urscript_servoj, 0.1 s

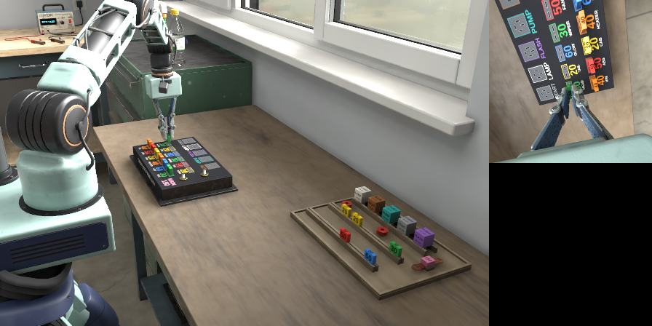R joints -48 59 17 63 -18 61 -24, 388 532 82, 1 -1 -100, -100 1 -1, 8. Torso joints 370. Base. Camera -14 -897 645, 38 83 -41, 91 -42 0
servoj([-0.8322, 1.0245, 0.3026, 1.0953, -0.3127, 1.0639, -0.4161])
rq_move(241)
set_torso([0.370])
set_base([0.000, 0.000, 0.0000])

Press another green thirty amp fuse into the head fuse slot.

servoj([-0.8335, 1.0321, 0.3007, 1.0943, -0.3144, 1.0585, -0.4151])
rq_move(255)
